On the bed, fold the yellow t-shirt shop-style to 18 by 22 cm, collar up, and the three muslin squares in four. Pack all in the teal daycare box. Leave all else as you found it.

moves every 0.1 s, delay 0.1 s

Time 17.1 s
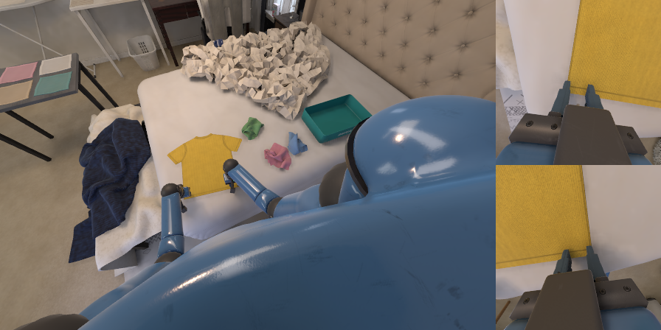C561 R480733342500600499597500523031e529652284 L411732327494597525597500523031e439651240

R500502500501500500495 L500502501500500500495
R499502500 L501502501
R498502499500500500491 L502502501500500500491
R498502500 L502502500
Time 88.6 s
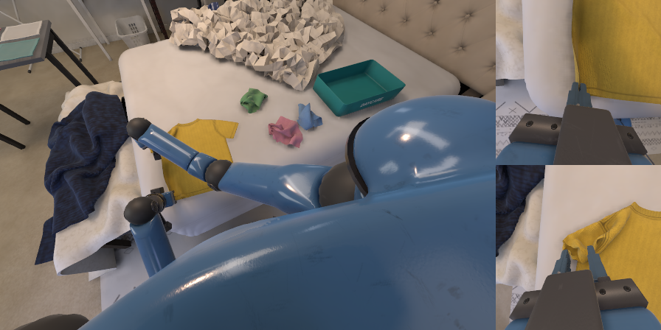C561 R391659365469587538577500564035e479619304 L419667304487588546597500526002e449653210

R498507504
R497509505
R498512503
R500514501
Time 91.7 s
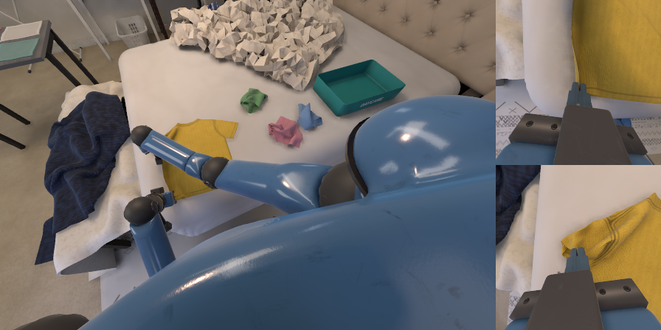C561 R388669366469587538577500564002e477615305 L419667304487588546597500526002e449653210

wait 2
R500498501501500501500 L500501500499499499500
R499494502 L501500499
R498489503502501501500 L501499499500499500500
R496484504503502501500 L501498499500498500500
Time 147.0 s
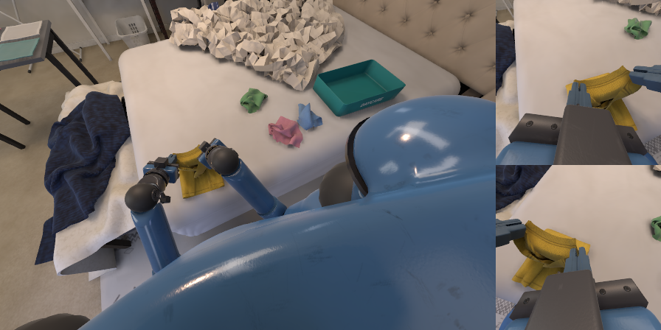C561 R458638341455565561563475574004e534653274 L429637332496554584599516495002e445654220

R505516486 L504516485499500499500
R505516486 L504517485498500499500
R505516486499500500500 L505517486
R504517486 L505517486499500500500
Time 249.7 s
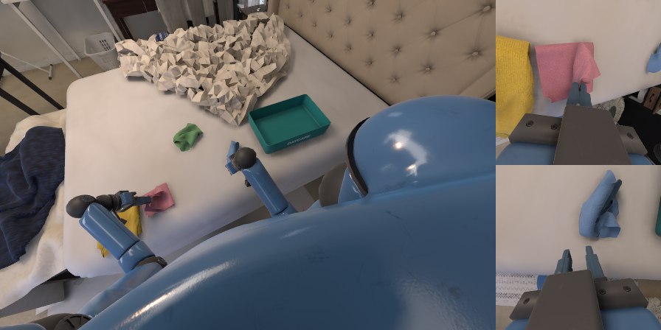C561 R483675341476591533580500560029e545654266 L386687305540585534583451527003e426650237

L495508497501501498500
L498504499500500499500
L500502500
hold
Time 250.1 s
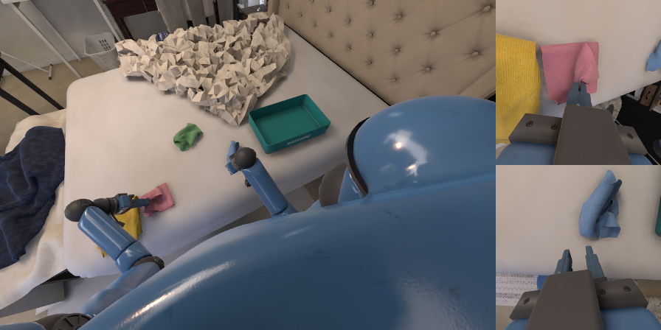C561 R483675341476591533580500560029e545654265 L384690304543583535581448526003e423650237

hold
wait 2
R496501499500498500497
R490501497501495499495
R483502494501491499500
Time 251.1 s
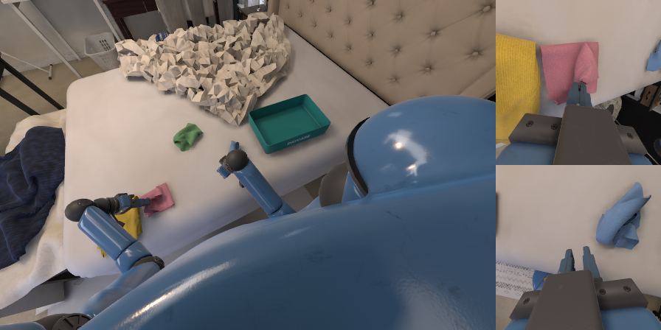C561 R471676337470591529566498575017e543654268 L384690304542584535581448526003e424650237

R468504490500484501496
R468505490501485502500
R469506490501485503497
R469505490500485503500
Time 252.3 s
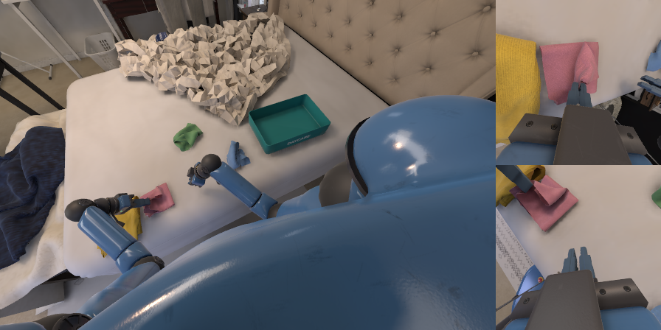C561 R430685326441581502503500600009e529652279 L384690304542584535581448526003e423650237

R470514493500488508500
R470515492500488507500
R470514491500489506500
R471513491499491505500
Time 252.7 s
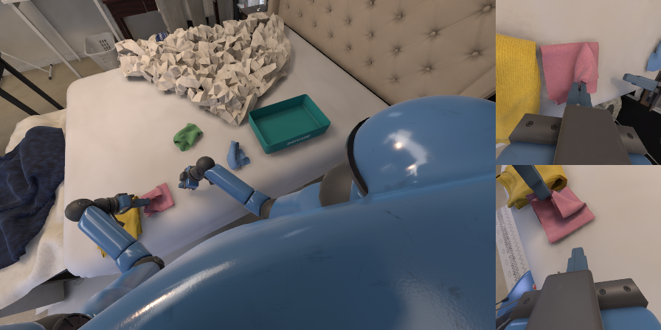C561 R417690323433574490485500599000e523651282 L384690304542584535581448526003e424650237

R474513492499492504500
R482510495499495503500
R489506496499497502500
R495503497
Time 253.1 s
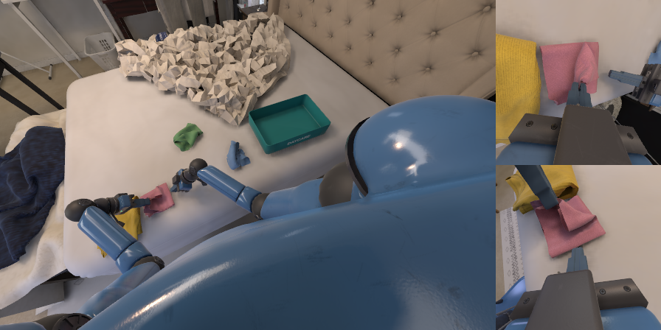C561 R407695320431570482475500597000e515648287 L384690304542584535581448526003e424650237

hold
hold
R498502499
R495502498
R491502496
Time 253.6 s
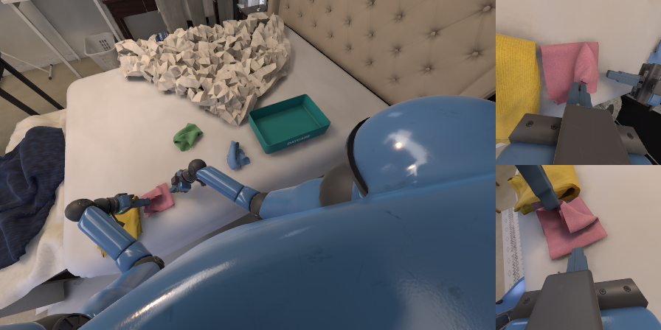C561 R406695319431569481474500597000e514647287 L384690304542584535581448526003e423650237

R488502494
R486502494
R486502494
R486501495
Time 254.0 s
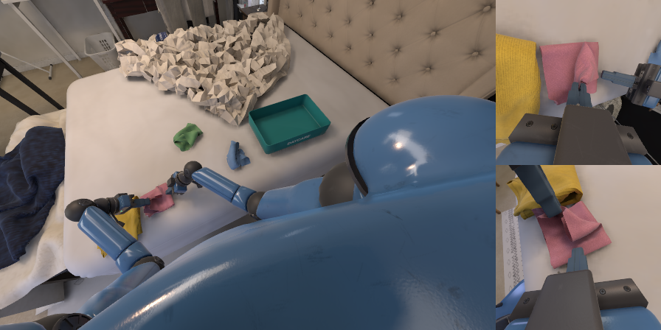C561 R401696317431569481474500597000e510646288 L384690304542584535581448526003e424650237

R487501495
R488501497
R489500498
R490495499 L498502499501500499500
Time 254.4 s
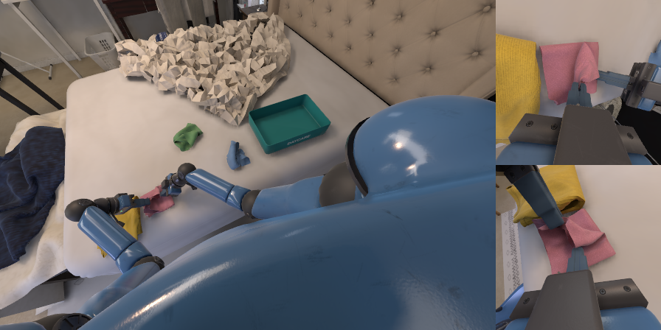C561 R395696315431569481474500597000e506644289 L384690304542584535581448526003e424650237

R491491500 L497503499502501498500
R490488501 L496504498503501498500
R490487502 L496505498502501498500
R490489501 L496506498502500497500
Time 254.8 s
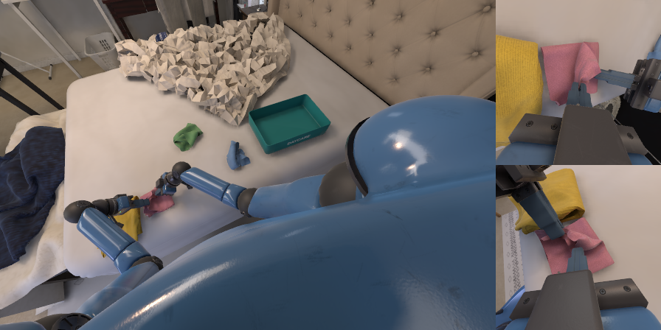C561 R391692315430569481474500597000e502642290 L383691304544582537580445524003e422649237

R488491501 L496506498502500497500
R486494502 L496507497502501498500
R486495502 L496508497502501498500
R485496501 L496508497502500498500
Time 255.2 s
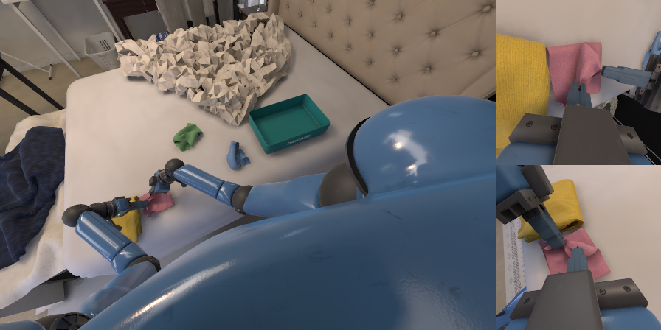C561 R386687316431569481474500597000e498639291 L381693303548579539578442522003e420649237

R485498501 L497507498502500499500
R485500500 L497506498501500499500
R486502500 L497505499
R486505500500501500500 L498504499500501499500
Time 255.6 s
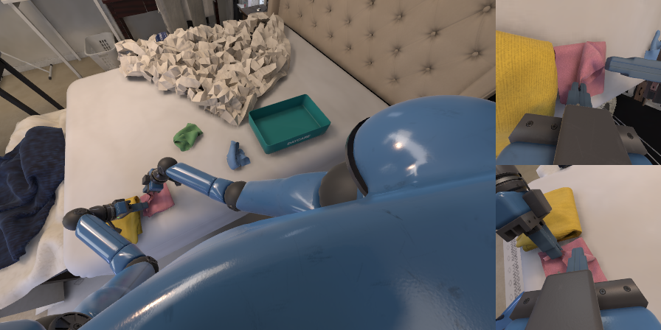C561 R379686316431569481474500597000e491635293 L380696302550577540577440520003e419648237

R486507501500502501500 L498504499
R487507500500502501500 L499503499501500499500
R489507499500502501500 L499502499
R492506499
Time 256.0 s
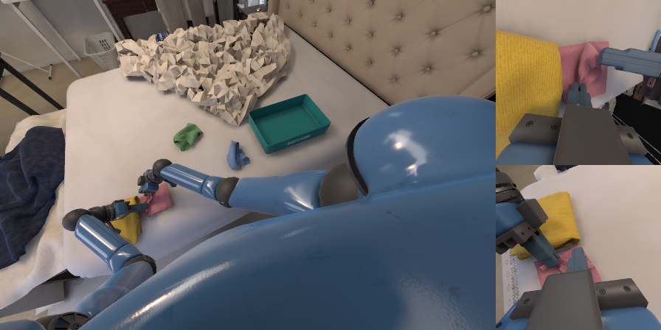C561 R373688316430569483476500597000e485629294 L379697301551576541576439519003e418648237

R495505500
hold
hold
R500502500
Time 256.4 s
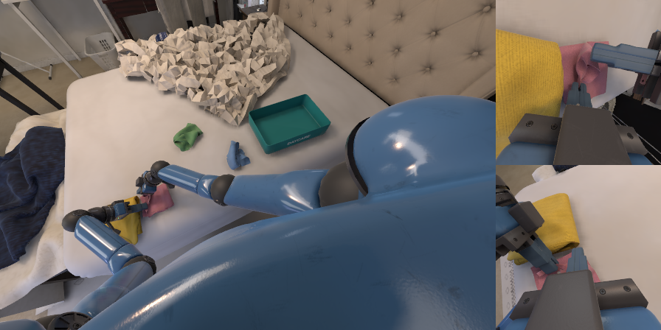C561 R371690316429568483477500597000e482627295 L379697301551576541576438519003e418648237

hold
hold
L500502500
R499502501
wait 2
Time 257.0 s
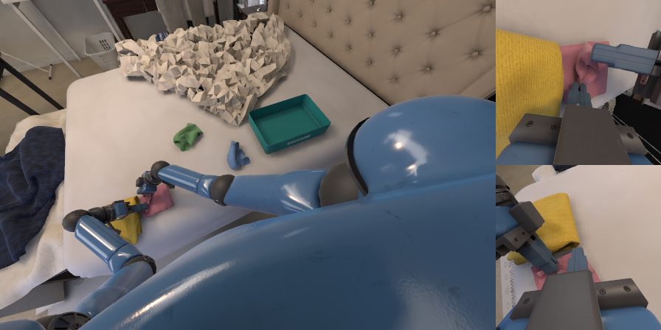C561 R371690316429568483477500597000e482627295 L379697301551576541576438519003e418648237

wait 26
R499503500500501500500
R499505499500501501500
R499508498500501502500
R499511497499502502500
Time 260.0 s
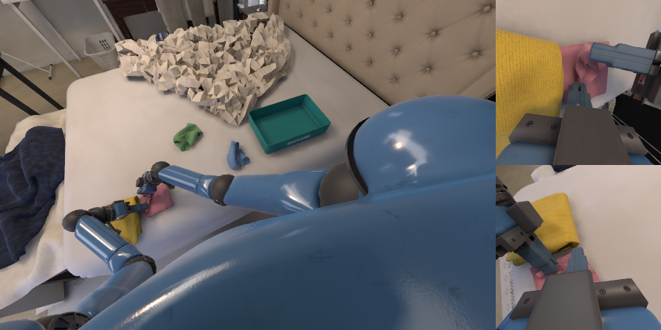C561 R371691316428568484478500598000e482626295 L379697301551576541576438519003e418648237

R498512497499502503500
R498511498500501503500
R499509498500501502500
R499506499
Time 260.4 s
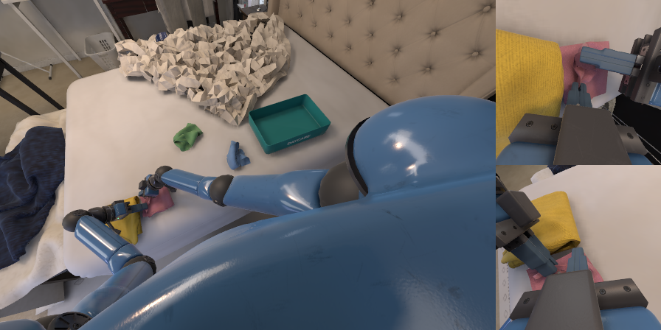C561 R370695314426565485480500598000e482626295 L379697301551576541576438519003e418648237

R499504500
hold
hold
hold
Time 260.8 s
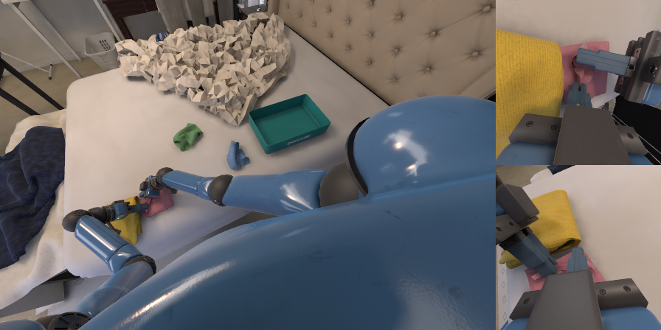C561 R370696314425565485481500598000e481626295 L379697301551576541576438519003e418648237

L500500500500500500510
L500500500500500500504
L500500500500500500506
hold
hold
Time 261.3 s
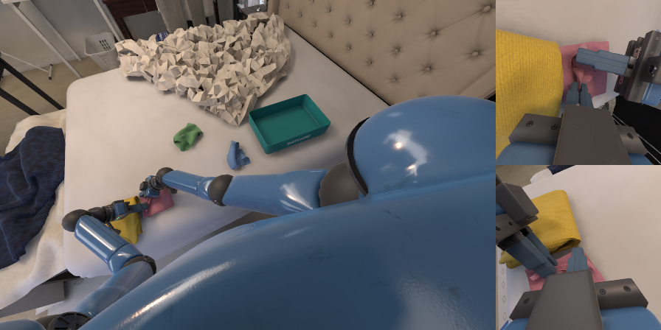C561 R370696314425565485481500598000e481626295 L379697301551576541576438519004e418648237

hold
hold
hold
L500501500500500500505
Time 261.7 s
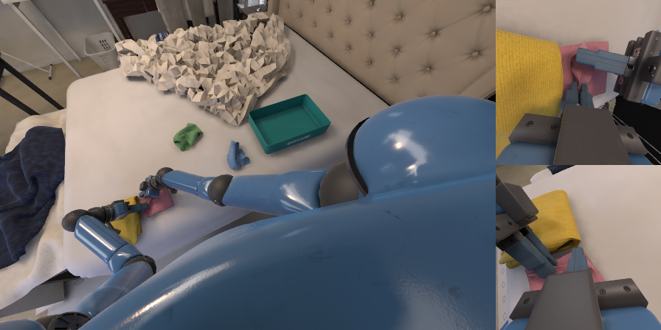C561 R370696314425565486481500598000e481626295 L379697301551576541576438519007e418648237

hold
L500500500
hold
hold
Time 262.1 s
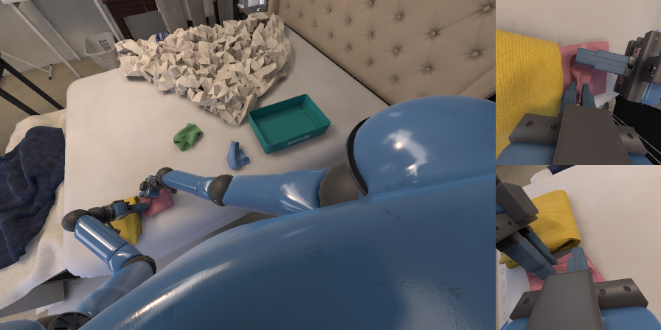C561 R370696314425565486481500598000e481626295 L379697301551576541576438519012e418648237

hold
L498501499
L495501497
L491500495
L489499494
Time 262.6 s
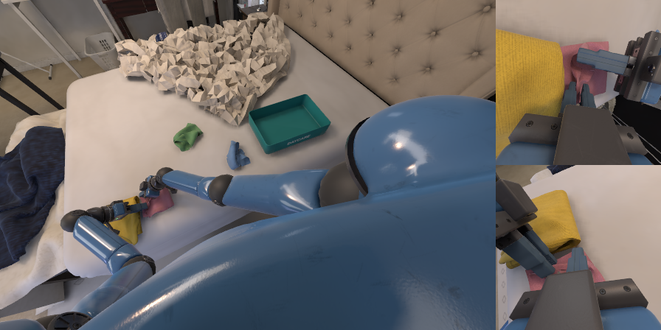C561 R370696314425565486481500598000e481626295 L378697301551576541576438519012e417648237

L489497494
L490496494
L492495495
L493493496
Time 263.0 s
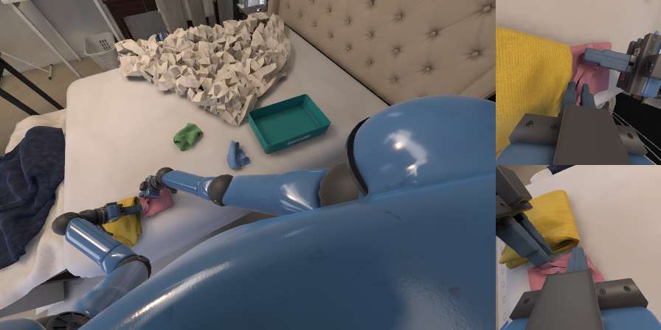C561 R370696314425565485481500598000e481626295 L373695298551576541576438519012e414647237

L494489496
L495487496
L496487497
L498487498
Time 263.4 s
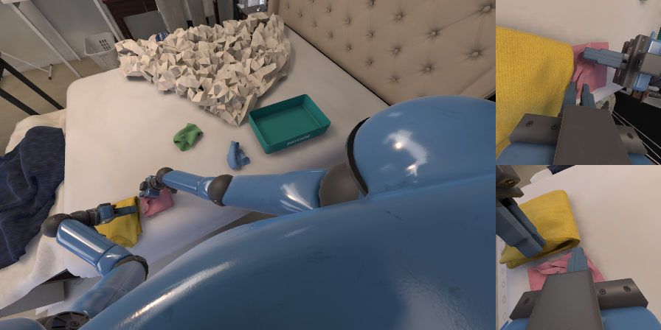C561 R370696314425565485481500598000e481626295 L370690296551576541576438519012e412646237

L499490500
L500494500
L500498500
hold
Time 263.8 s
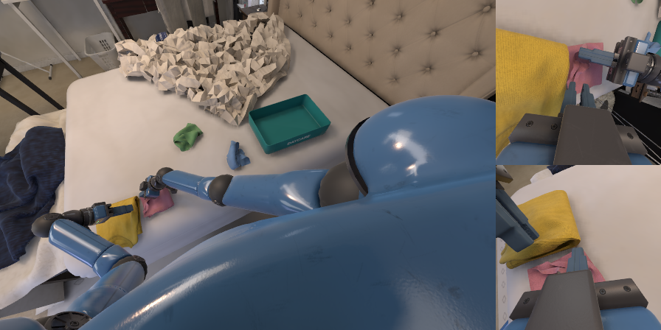C561 R370696314425565485481500598000e481626295 L370685296551576541576439519012e412646237

hold
R500497500 L500500500502500501500
R501490499 L500499500504501503500
R505483499 L501497501507501506500
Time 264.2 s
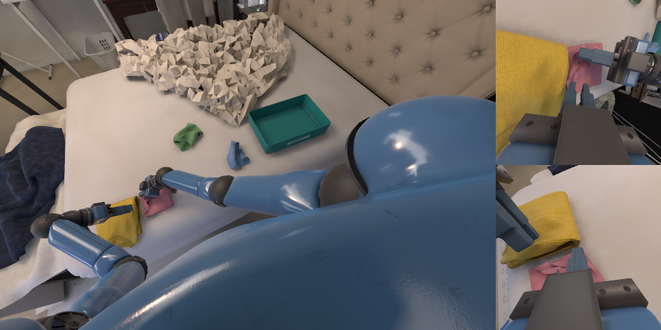C561 R370694314425565486481500598000e482627294 L370685296550576542577439518012e412646237

R509477499 L502496502509502509500
R514476501 L503495502507504510500
R517478502501501501510 L505495503505505510500
R523481505503501501507 L507495504503505511500
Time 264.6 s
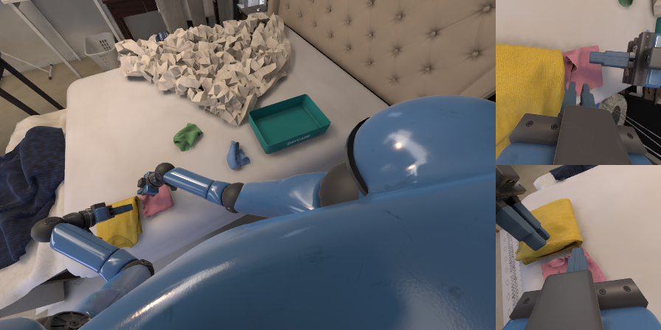C561 R375684314425565486481499598000e490635291 L370683297542577548585448508012e417648235

R528484507505501501508 L508495505501505512503
R533485510507501501500 L511495505500505512500
R537486513509501501509 L514495506500504512500
R541487516510501501500 L516495506500504512500
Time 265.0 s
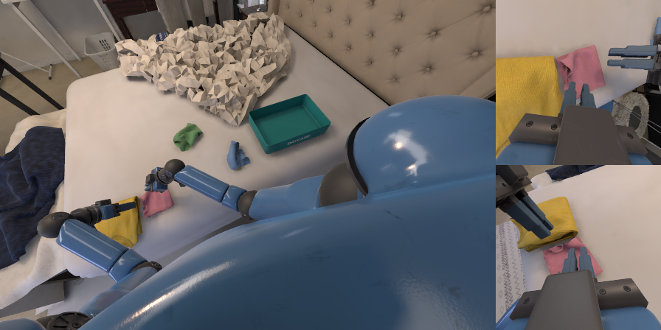C561 R389677318424565493483490598008e503643287 L375680299531583547593464501012e423650233

R543489516511501500503 L517495507500505512505
R545490517511502500500 L518496507500505511500
R545491518510502501500 L519496508500505510500
R544492518510502501500 L520497508500506509500
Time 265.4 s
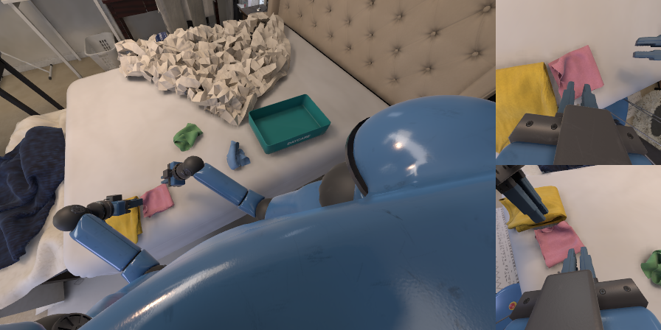C561 R408671325424565506486475596011e519650282 L382678302519587545598481494017e431652231

R542492517509502500505 L520498509501507508500
R541493516507501499500 L520499510501508507500
R540494515506501499500 L522500510501510506503
R540494515505502500500 L525500512501511506500
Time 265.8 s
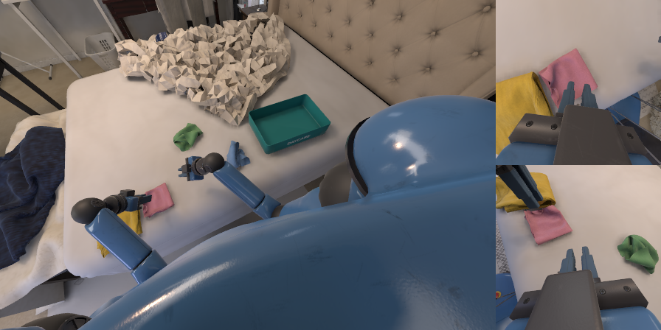C561 R427667332424564515488464592016e531653277 L391676306514589544598494482017e437653229

R540494515505502499504 L527499513501511506500
R541494515505501499500 L530499514500512506500
R541495516505501499500 L532500515500513506500
R542496516505502498500 L534500516500513506500
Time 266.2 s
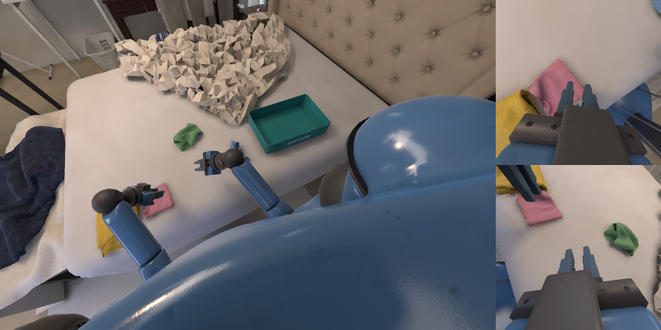C561 R445664338425563522489457590020e540654271 L404676312513590542594503465020e440653227

R541495515505502498504 L535500517500513506500
R540496515504501498500 L536500518499513506500
R540497515504501499500 L537500518499513506503
R539497516503502499500 L537501519499513506500
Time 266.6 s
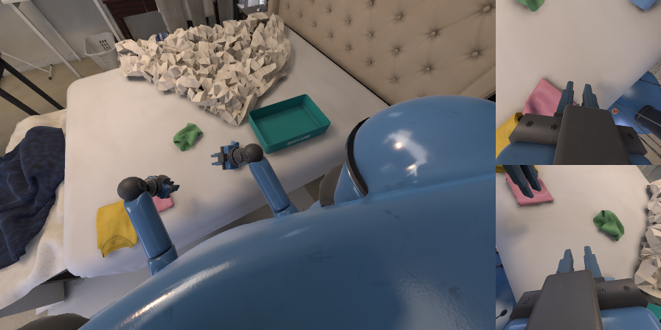C561 R463661345427563527490451587024e544654265 L420675319512591539584511447020e442653228

R538497515503502498504 L537501519499512505504
R536497515503502499500 L537500518499512505500
R534498514502502499500 L537500518499512505500
R533499514502502499500 L537501518498511504500
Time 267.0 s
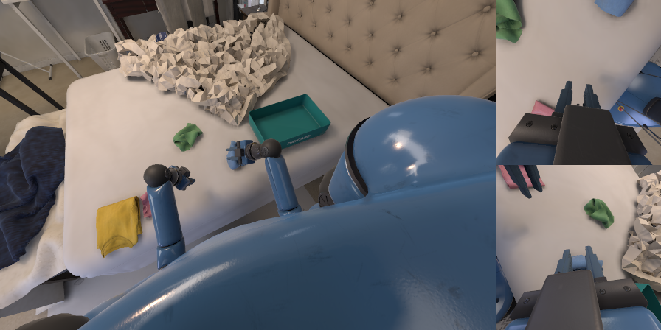C561 R480660351429563532492447585028e544653261 L436675327511593535571517432024e443653233

R533499514502502499500 L537502518498511504500
R532499514502502500500 L538502519498511503500
R532498514502502500500 L540503520498511502500
R531499513502503499500 L541503520498511501500
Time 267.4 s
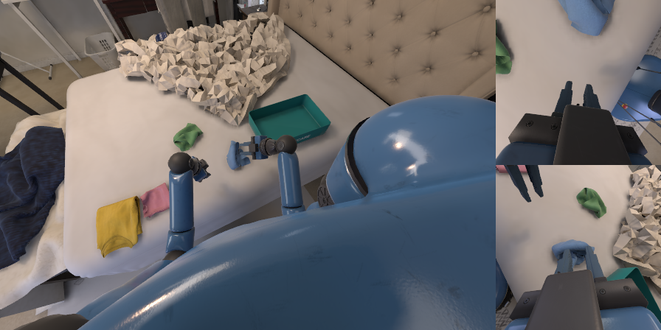C561 R495658357430562536494445583028e543653262 L453675336511595530558518421024e445651242

R530499513 L541504520497512501500
R528499513501502500500 L540505520497512500500
R527499512501502500500 L539506520497511499500
R525500511 L538506519497510499500
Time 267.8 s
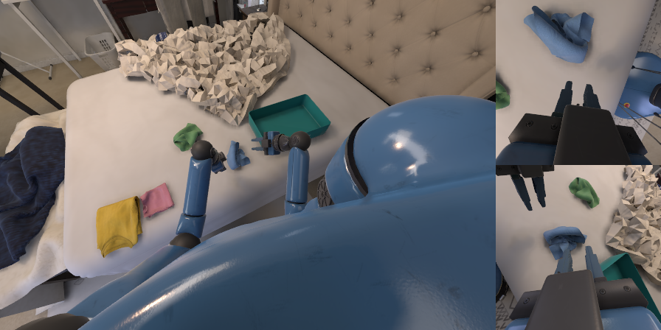C561 R508657363432562539496443582028e541654265 L471677344514596523543515411024e450647254

R523500511501501499500 L536507518497510499500
R520500510 L533510516497509499500
R518501509 L530513514496507499500
R515502507 L525520512497506499500
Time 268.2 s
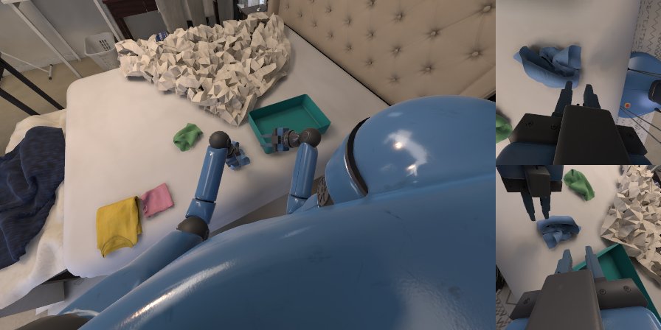C561 R518657367433562541497442582028e542654270 L486681352518597516530510405024e456642265

R511501505 L520525510497505498500
R506501503 L513522507498503498500
R503501502 L507514504499501499500
R502501501 L503507501
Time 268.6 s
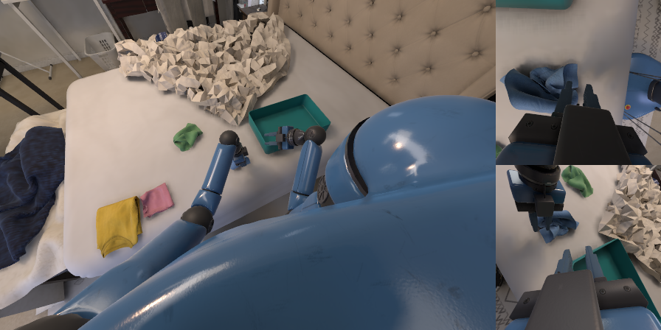C561 R522657369433562541497443582028e543654274 L494690356521597510524505403024e460636272

L501503500
hold
hold
L501501500500498500500
L501501501500496499500
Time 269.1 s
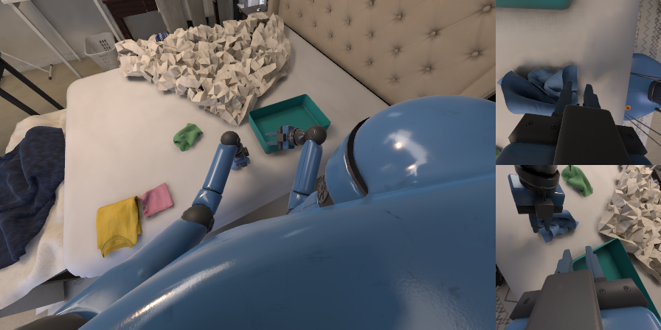C561 R522657369433562541497442582028e543654274 L495691356521597510524505403024e460636273

L502501501500492499500
L503501502500489499500
L505501502501487499500
L505501503501486499500
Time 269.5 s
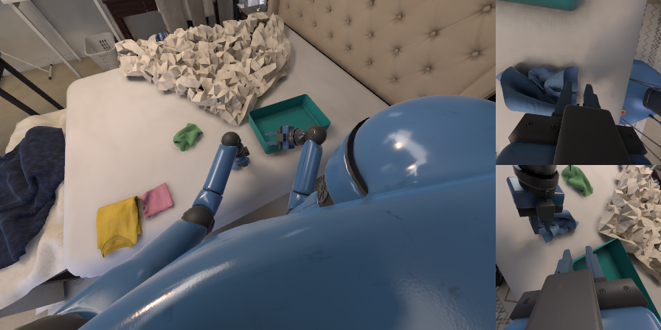C561 R522657369433562541497442582028e543654274 L496691356521597512535504406024e461636272

L505502503500485499500
L505502504500486499500
L505502504500486499500
L506502504501486499500
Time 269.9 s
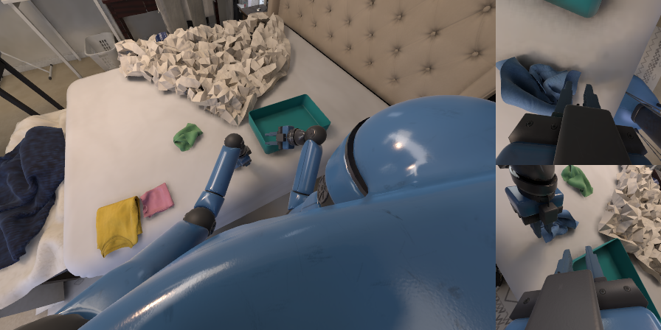C561 R522657369433562541497442582028e543654274 L498691358519597517554504416024e462637272

L505503505501487499500
L505505505500488499500
L505510505500489499500
L504515505500490499500
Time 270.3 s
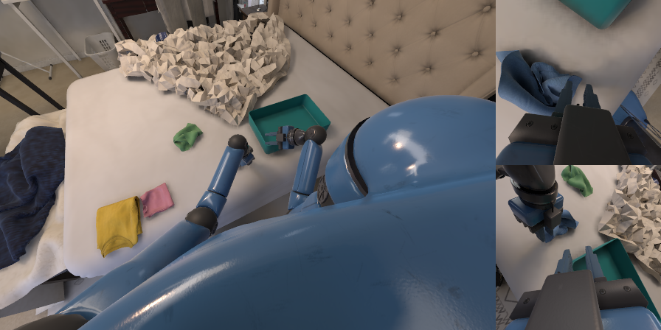C561 R522657369433562541497442582028e543654274 L500692360516596521570504429024e463636272

L503513503500493499500
L502509502501496499500
L501505501
hold
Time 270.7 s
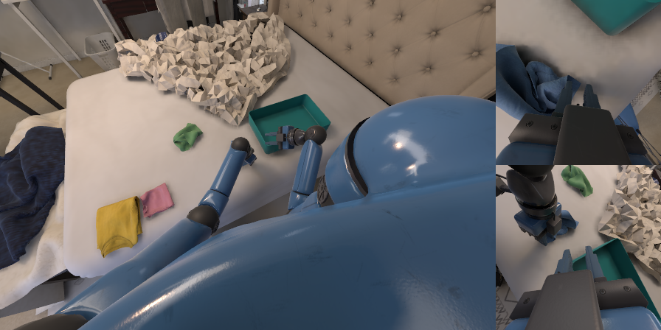C561 R522657369433562541497442582028e543654274 L502697361515596524578503437024e465635273

hold
L500504500
L500507500
L500507501
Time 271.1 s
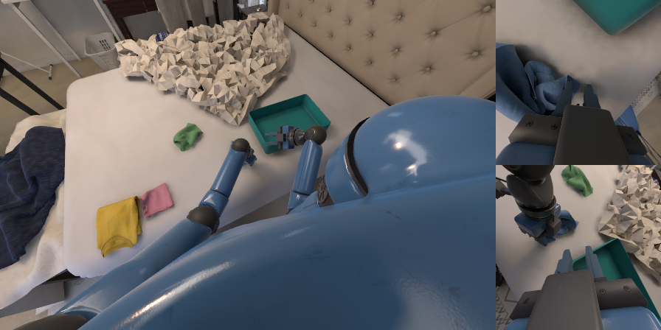C561 R522657369433562541497442582028e543654274 L502698361515596524578503437024e465635273

L500506501
L500505500
hold
hold
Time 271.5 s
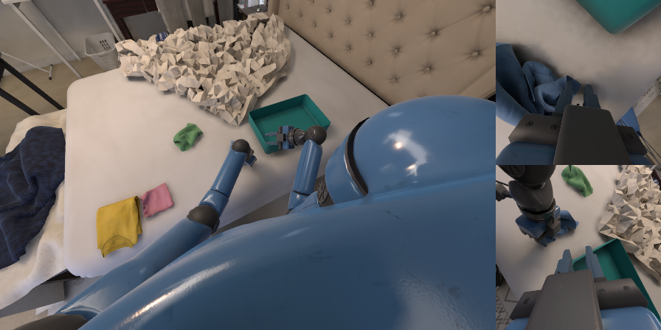C561 R522657369433562541497442582028e543654274 L502699362515596524578503437024e465635273

L500504500499500500500
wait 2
L500505500
hold
L500504500
hold
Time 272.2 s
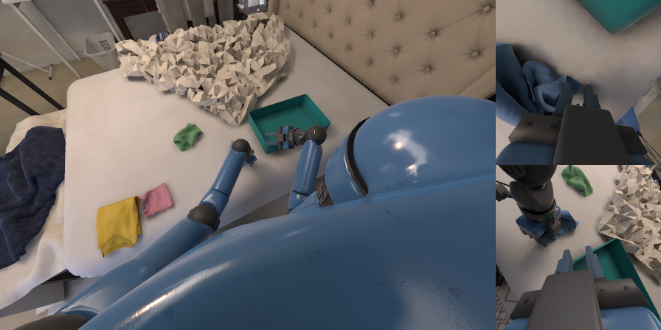C561 R522657369433562541497442582028e543654274 L502699362515596524578503437024e465635273

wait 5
L500505500500500500497
L500504500
L499504501500500500494
hold
L499504501499500499497
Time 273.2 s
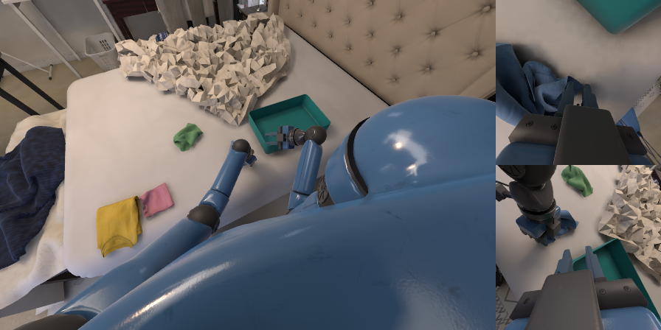C561 R522657369433562541497442582028e543654274 L501699362515596524578504438018e465635273

L498504501
L499504501500500500497
L498504501
L499504500500500500497
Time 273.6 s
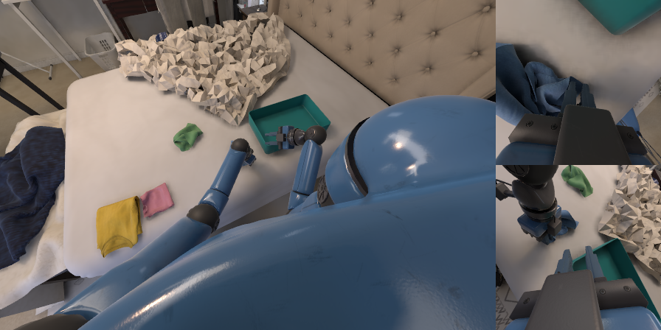C561 R522657369433562541497442582028e543654274 L501699362515596524578503438012e465634274

L499504501
L499504501500500500497
hold
L499505500499500500504
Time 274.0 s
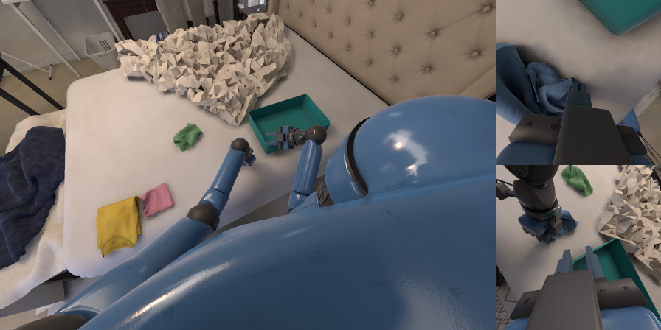C561 R522657369433562541497442582028e543654274 L501699363515596524578503438002e465634274

L498505501
L498505501500501500495
L498505501
L498505501500500500500
